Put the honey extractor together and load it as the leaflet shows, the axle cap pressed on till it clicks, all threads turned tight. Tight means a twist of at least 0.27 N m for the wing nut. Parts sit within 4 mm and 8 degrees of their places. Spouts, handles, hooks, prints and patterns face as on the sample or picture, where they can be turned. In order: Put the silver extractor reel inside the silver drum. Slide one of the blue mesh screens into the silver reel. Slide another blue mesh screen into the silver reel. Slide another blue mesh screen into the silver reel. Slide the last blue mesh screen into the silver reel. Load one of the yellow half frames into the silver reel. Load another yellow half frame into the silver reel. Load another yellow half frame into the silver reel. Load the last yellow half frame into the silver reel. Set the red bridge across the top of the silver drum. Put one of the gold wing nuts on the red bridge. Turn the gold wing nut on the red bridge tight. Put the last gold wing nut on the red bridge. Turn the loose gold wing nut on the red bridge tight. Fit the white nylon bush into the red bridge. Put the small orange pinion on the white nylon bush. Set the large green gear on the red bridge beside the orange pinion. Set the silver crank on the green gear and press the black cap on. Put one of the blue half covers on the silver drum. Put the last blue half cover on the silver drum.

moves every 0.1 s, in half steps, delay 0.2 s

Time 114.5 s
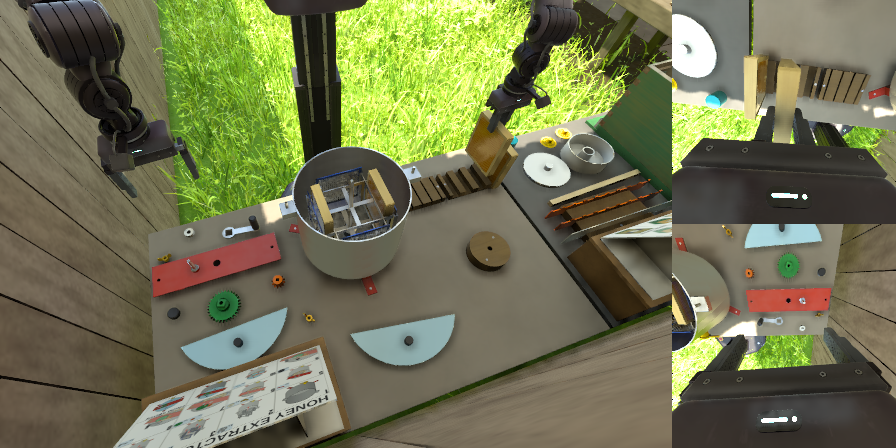C559 R415631353500600500407500462110e378539413 L616673436500600500407500462023e618558495

L458428433500468500500
L454430432498468501500
L450432434498468501500
L445436433500466500500
L443440432500464500500
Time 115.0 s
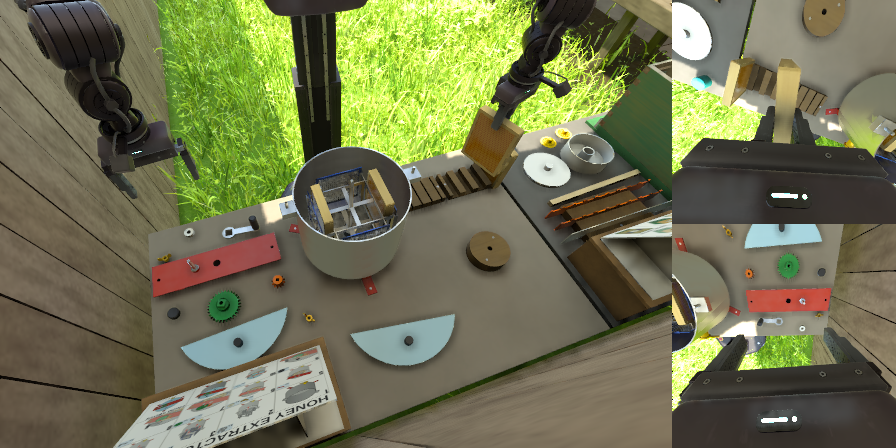C559 R415632353500600500407500462110e378539413 L605653417500600500422500437023e619558486

L440444431500464500500e497492417
L437446433500464500500e491480413
L433448434499464498500e484466412
L428452438499462498500e478460412
L424454440498462501500e467454412
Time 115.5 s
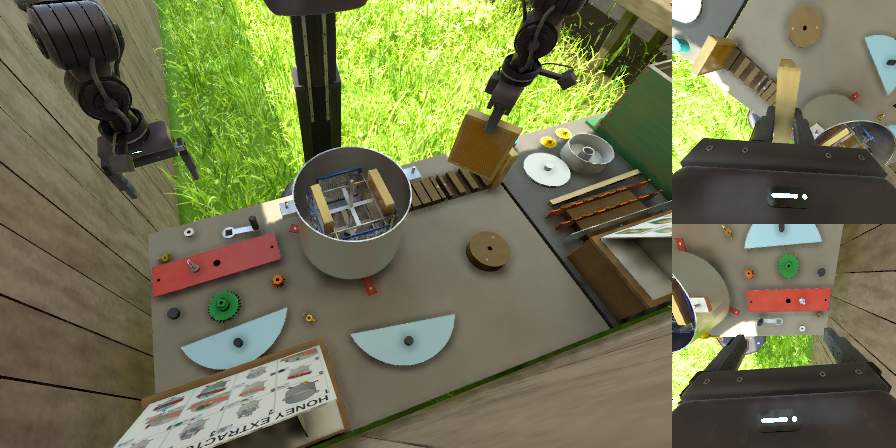C559 R415632352500600500407500462110e378539413 L588638397500600501448500415023e618557465

L421458441498464501500e460446415
L419464444500464500500e448444413
L416468445500464500500e440440419
L412472447498464501500e428440421
L410476452498464501500e425446431
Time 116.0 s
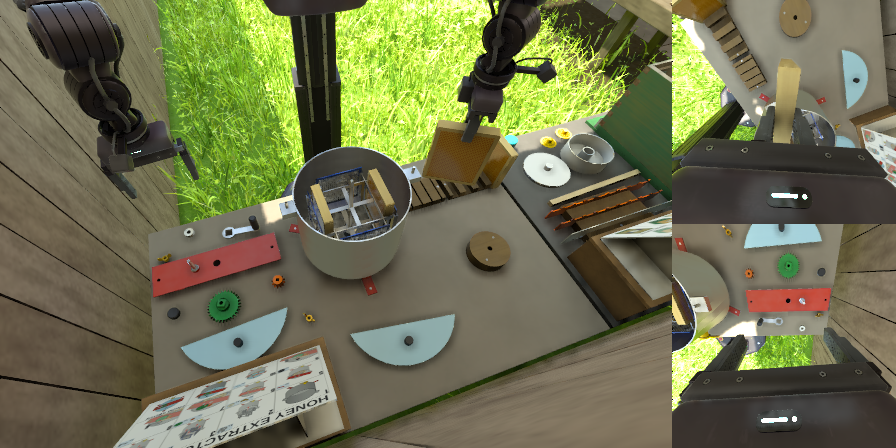C559 R415632353500600500407500462110e378539413 L567627380500600501481501402023e608543442

L408482457498466501500e424468433
L406488460500468500500e420482435
L404496465500470500500e415490439
L402504470498470501500e418502445
L404516476498474501500e424518449
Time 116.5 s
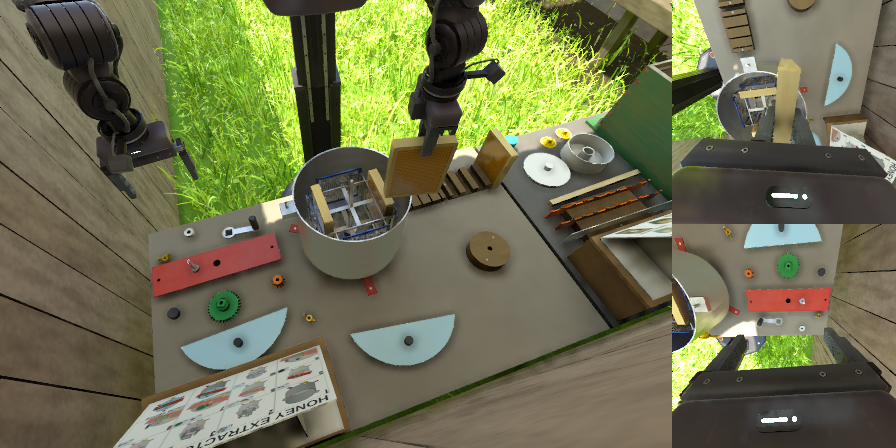C559 R414632353500600500407500462110e378539413 L541623367500600501513501401023e588531423

L412524484498480501500e428528454
L432534493500488500500e441530465
L456538498e455528475
L481538501e476528484
L497536503e487522490
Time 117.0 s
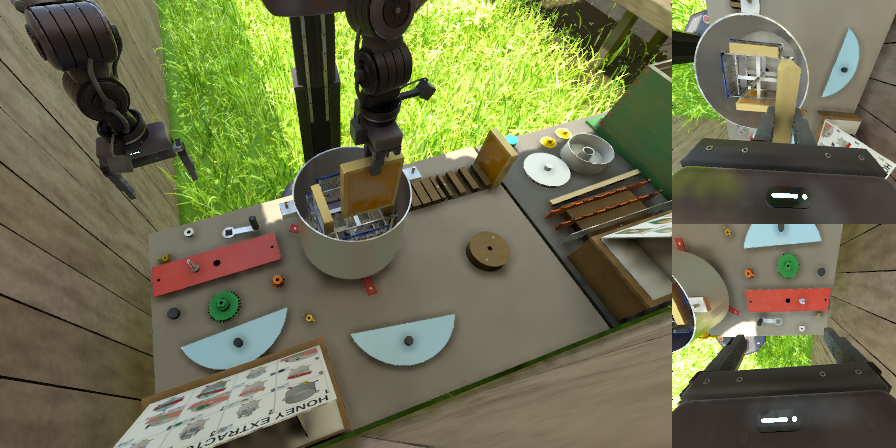C559 R414632352500600500407500462110e378539413 L517631361500600500532500405023e569535411

L504528505
L503516503
L501506504
hold
hold
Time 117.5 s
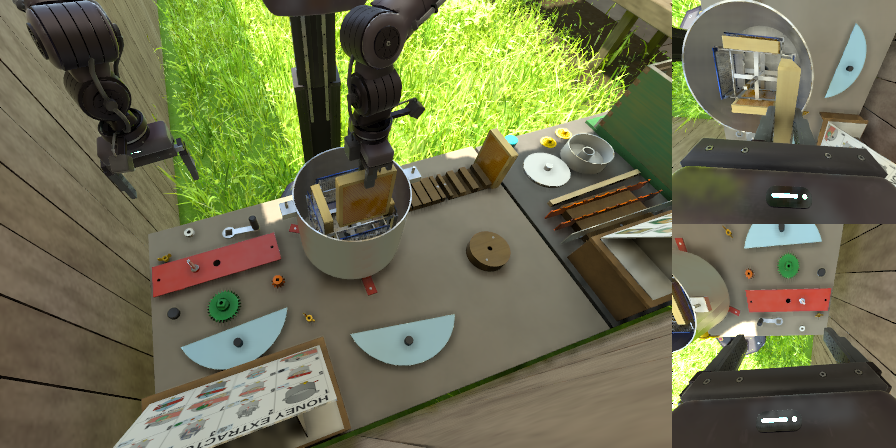C559 R415632353500600500407500462110e378539413 L516639361500600500532500405023e566541409

hold
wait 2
L504496505
L506496504
hold
hold
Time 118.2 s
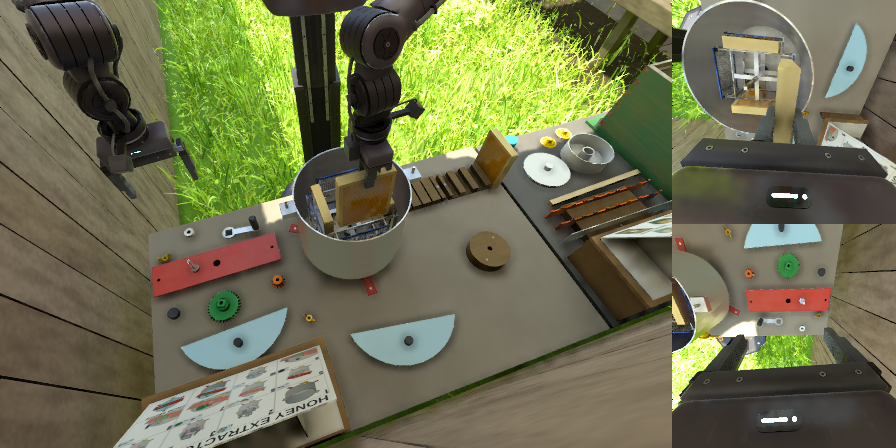C559 R414632353500600500407500462110e378539413 L516639361500600500531500405023e566541409

hold
L501512504
L501530502
L503542501500498500500
L503544501
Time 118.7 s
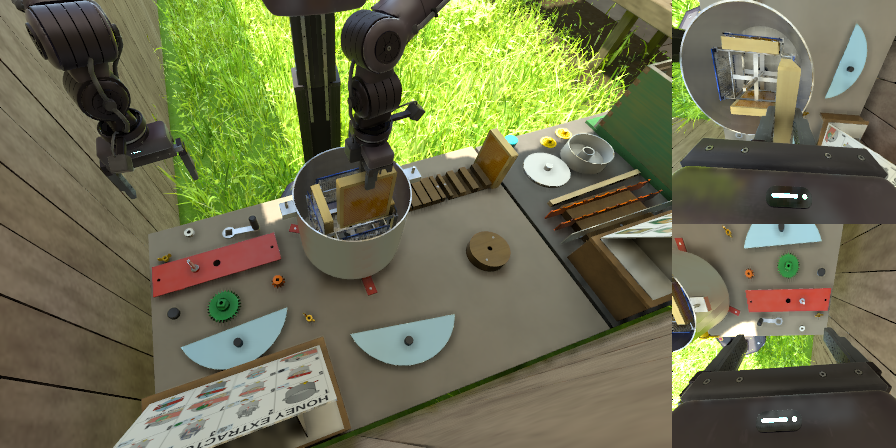C559 R414632353500600500407500462110e378539413 L516642361500600500532500405023e566541408

L501538504
L501528504
L502520506
L502516506
L501514504
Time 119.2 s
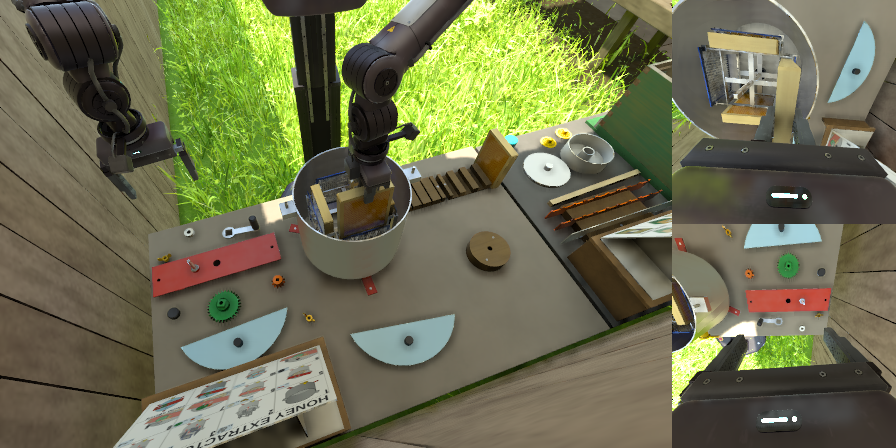C559 R414632352500600500407500462110e378539413 L516653361500600500532500405023e565549407

L501512502
L501506502
hold
hold
hold
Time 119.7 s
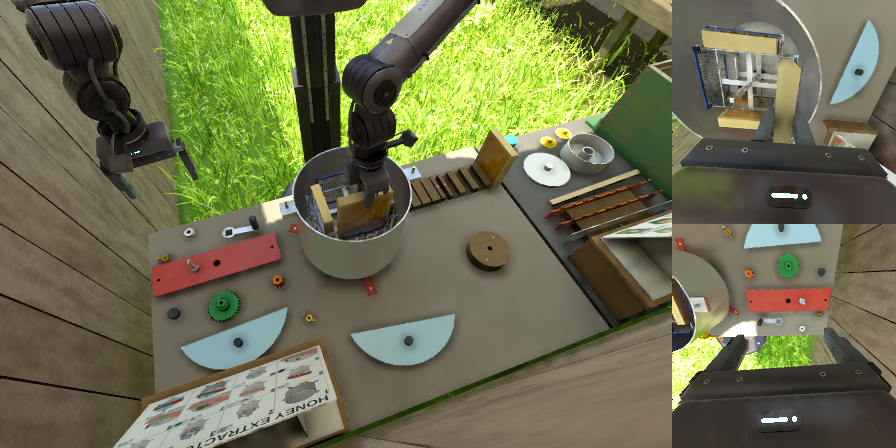C559 R414632352500600500407500462110e378539413 L516657361500600500532500405023e564551406

hold
L501516504
L501538504e483520494
L501552504
L503556501
L502560506
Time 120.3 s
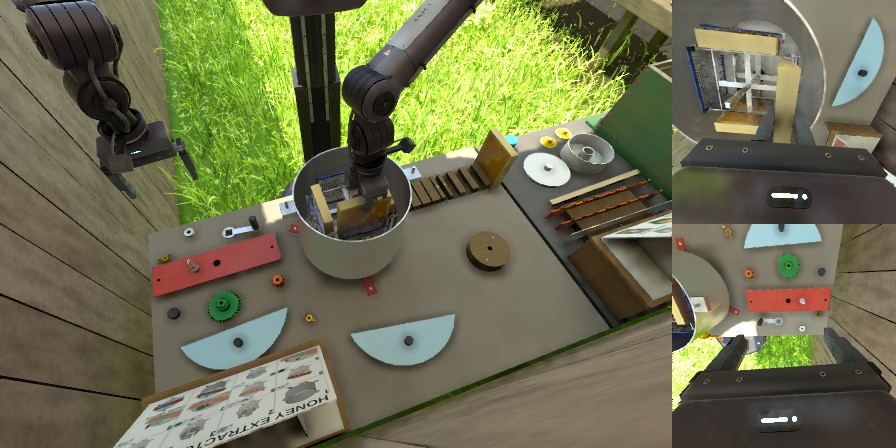C559 R414632353500600500407500462110e378539413 L516663361500600500532500405023e563554406

L502558506
L501548504
L501536504
L501524504
L503514503
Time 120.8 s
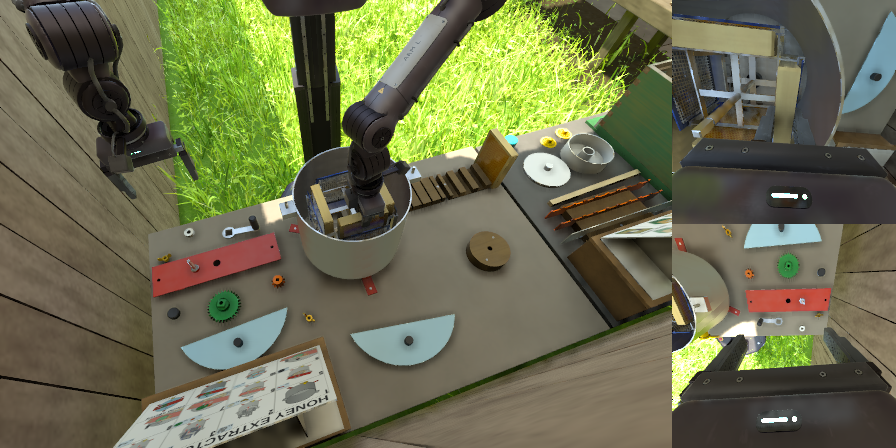C559 R414632353500600500407500462110e378539413 L516679361500600500532500405023e558564405

L503506503
hold
L501496504
hold
hold
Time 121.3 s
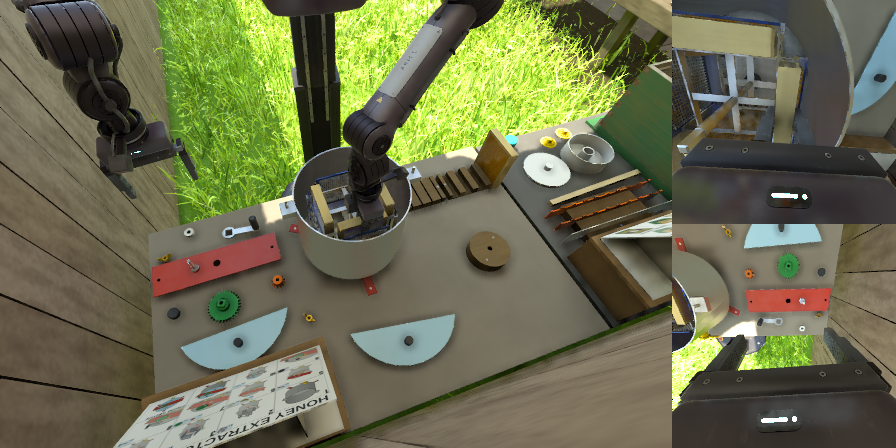C559 R414632353500600500407500462110e378539413 L516683361500600500532500405023e557568405

hold
hold
L499496503
hold
hold
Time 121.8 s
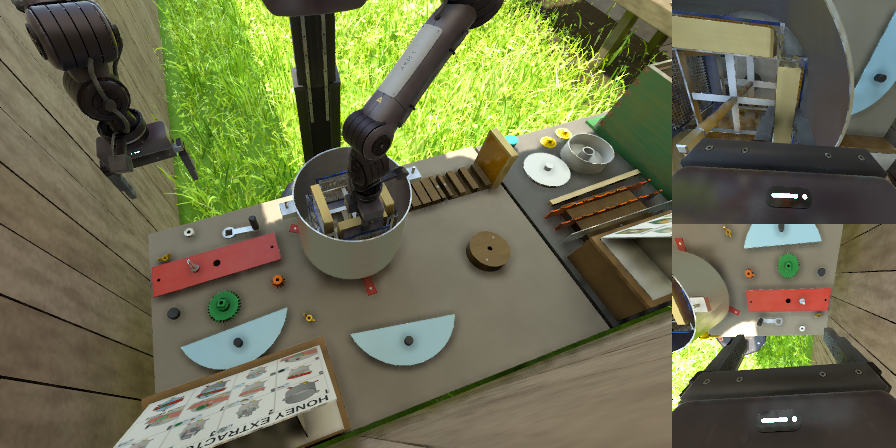C559 R414632353500600500407500462110e378539413 L516683361500600500532500405023e557568405

hold
L501498504500500500516
hold
hold
hold
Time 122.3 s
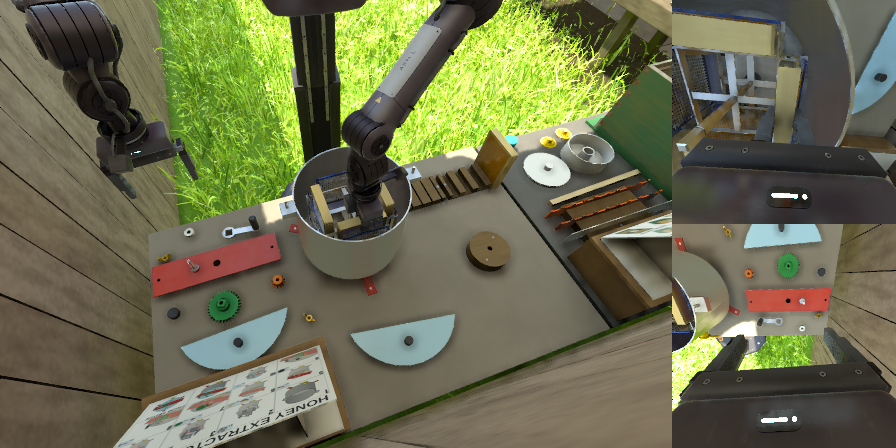C559 R414632353500600500407500462110e378539413 L516683361500600500532500405023e557568405

hold
hold
hold
hold
hold
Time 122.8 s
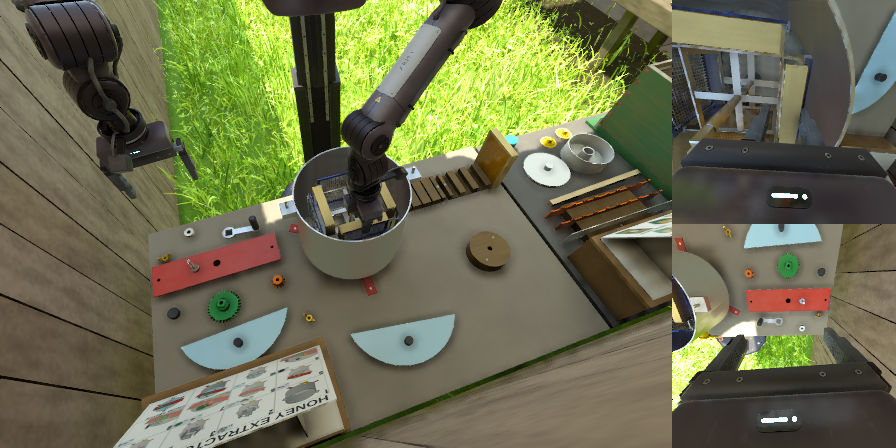C559 R414632353500600500407500462110e378539413 L516682361500600500532500405040e557568405

L503474503
L503450503e511466500
L503438503e513458501
L509438505500498500500e515462500
L524442506500492500500e527468504
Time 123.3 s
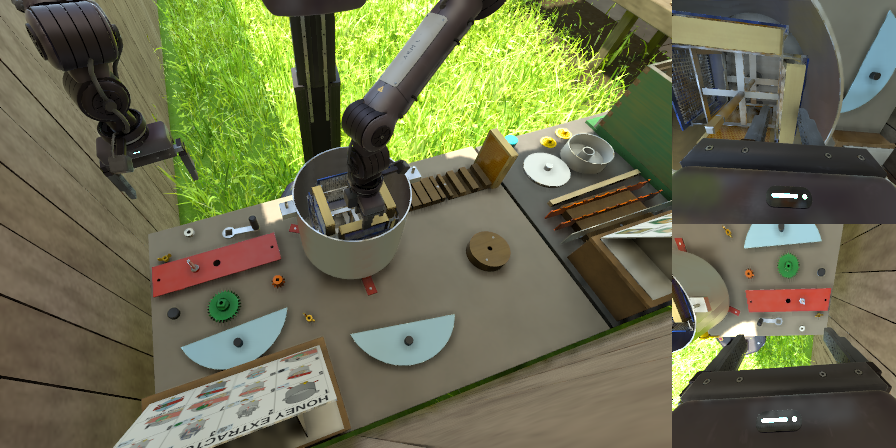C559 R414632352500600500407500462110e378539413 L516676361500600500532500405039e558564405

L545450510500484500500e543470511
L567460523501478502500e560472521
L587468534501474502500
L596480546500472500500
L596488552500470500500
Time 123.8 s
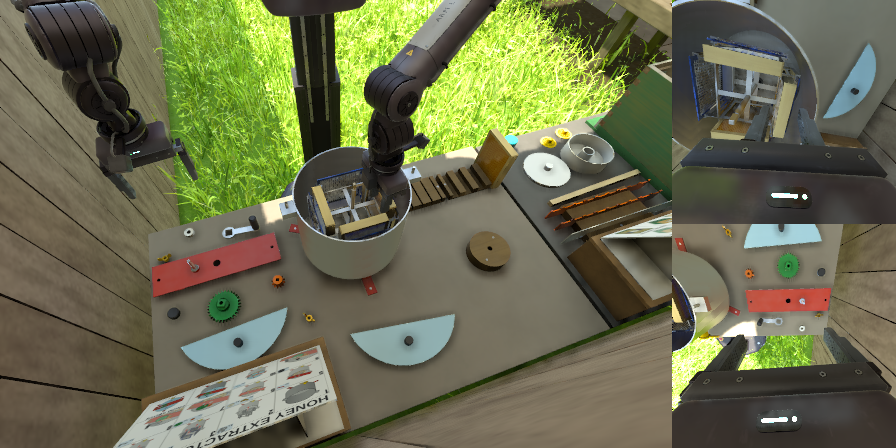C559 R414632352500600500407500462110e378539413 L527662364500600500545500411039e571554408

L591494556500470500500
L589500557500468500500e570496556
L588504559502466499500e562498557
L589508561502466499500
L588510564500466500500e563522576
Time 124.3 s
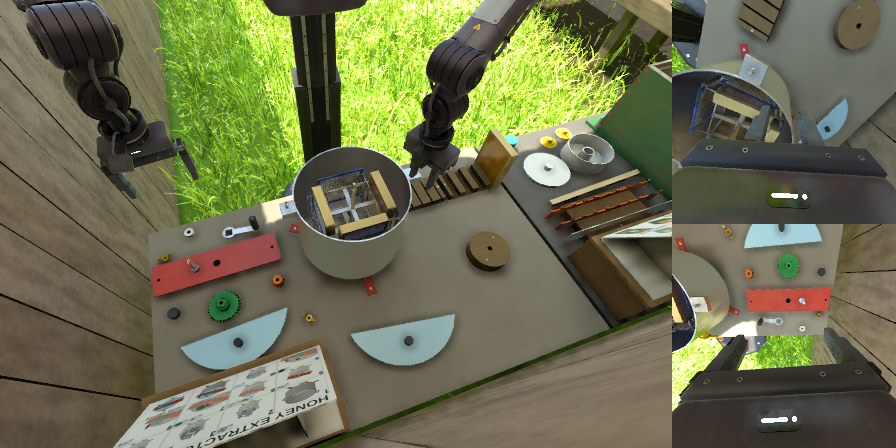C559 R415632353500600500407500462110e378539413 L551660377499600499567500426039e595551423

L586512565500466500500e559524582
L585514567500466500500
L584516565500466500500e542522584
L582518566500464500500e532520584
L581518567500464500500e524512583
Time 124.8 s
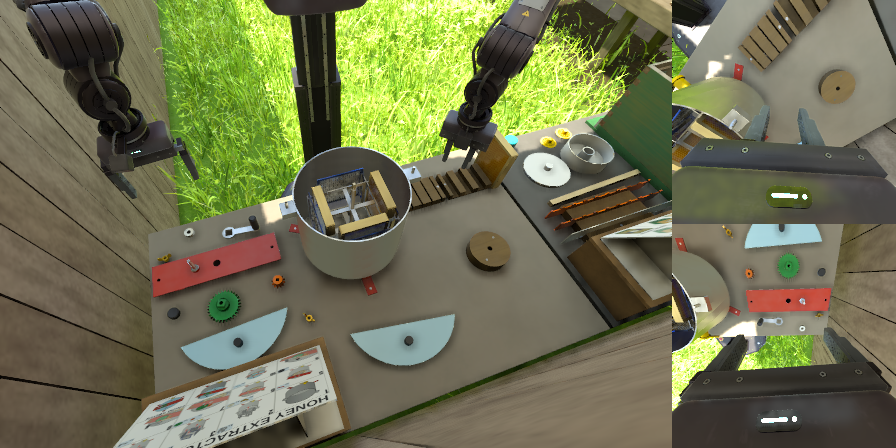C559 R415632353500600500407500462110e378539413 L575663394500600500588500452039e612555446

L579520568500466500500e517512579
L579524570502466499500e513508577
L579524568499466498500
L577524568499468498500
L575526569500468500500
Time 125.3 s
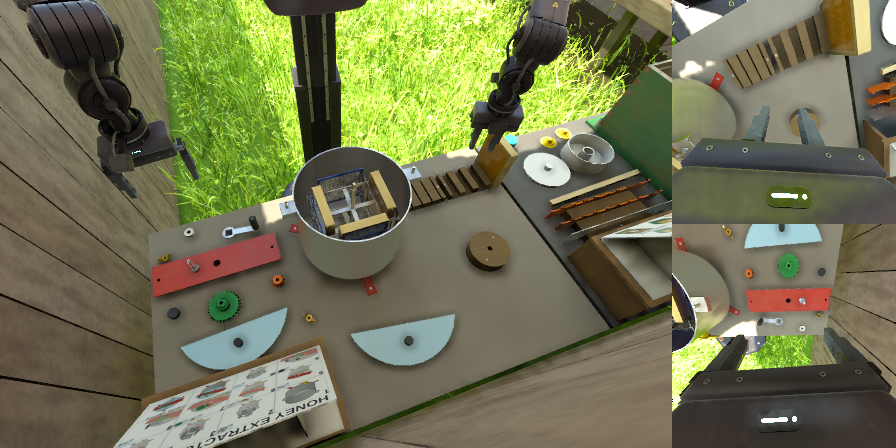C559 R415632353500600500407500462110e378539413 L600670414500600500599500487039e619559471

L575528569500468500500
L573530570500470500500
L571534569500472500500
L564536563500476500500
L553536552500480500500
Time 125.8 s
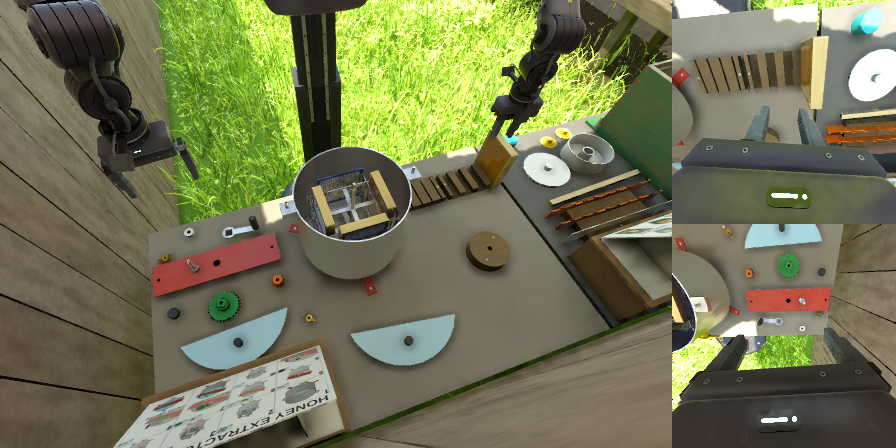C559 R415632353500600500407500462110e378539413 L621678433500600500598500518039e619560489

L536530535499486498500
L518524519499492498500
L506512509500496500500
hold
hold
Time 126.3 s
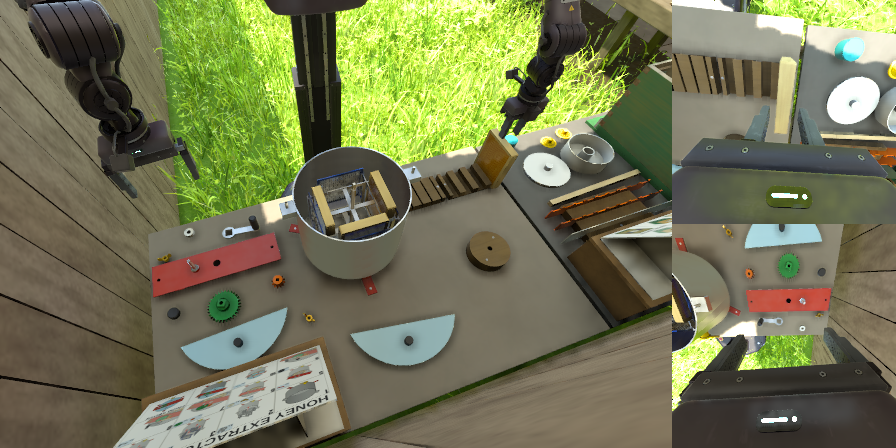C559 R415632353500600500407500462110e378539413 L632687443500600500595500532039e618560491

hold
hold
hold
L496498500
hold
hold
